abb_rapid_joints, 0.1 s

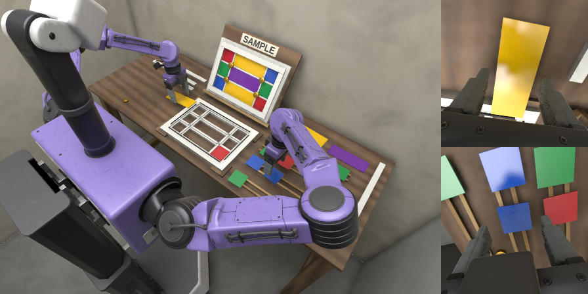R joints 132 55 42 114 -48 -85 -16, 460 -258 72, 0 -1 -100, 100 -4 0, 71. L joints 124 51 41 98 -43 -74 -37, 521 283 35, 0 -14 -99, 100 3 -1, 69. Torso joints 697. Base. Camera -51 -449 819, 47 40 -79, 65 -76 0
T_ROB_R: MoveAbsJ [132.4,54.6,42.2,114.3,-48.3,-84.7,-16.4], vmax, fine, tool0;
T_ROB_R: g_MoveTo 71.1;
T_ROB_L: MoveAbsJ [124.0,51.2,40.5,97.7,-42.8,-74.2,-37.4], vmax, fine, tool0;
T_ROB_L: g_MoveTo 68.6;
Set_torso [697.0];
Set_base [0.0,0.0,0.0];

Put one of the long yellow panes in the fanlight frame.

T_ROB_L: MoveAbsJ [122.7,51.0,40.2,97.4,-43.9,-72.5,-38.0], vmax, fine, tool0;
